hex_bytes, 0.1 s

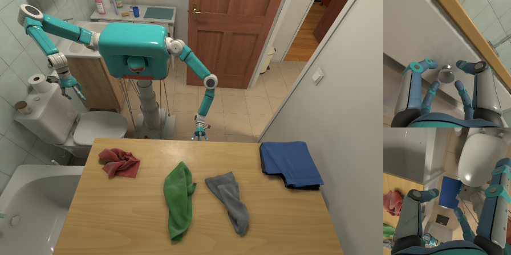R -656 823 778, -2 99 -17, 52 15 84, 45, tips 0 -29 123, 96 0 109, 0 29 124, -95 0 110. L 107 1132 641, -2 5 -100, -1 -100 -5, 50, tips 0 32 123, 32 0 123, 0 -32 123, -31 0 123. Base. Camera 1881, 4 82 57, 100 -4 0

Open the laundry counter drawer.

800800800800800800A438008008008008008008008008008008008008028028228008008009A1800800800800800800800800800800800800800800800
